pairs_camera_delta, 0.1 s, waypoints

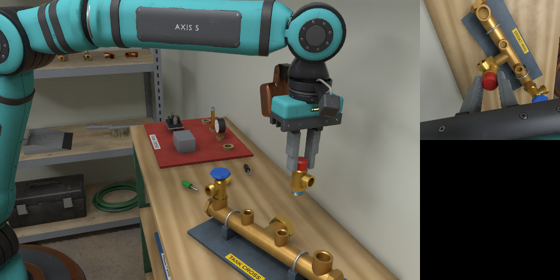R 161 39 644, 0 92 40, -94 13 -30, 24. Camera 494, 0 -92 -39

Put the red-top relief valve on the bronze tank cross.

position x=+19 y=+41 z=-66 rotation rx=-0.8 ry=+2.9 rz=+1.2 grip=-11
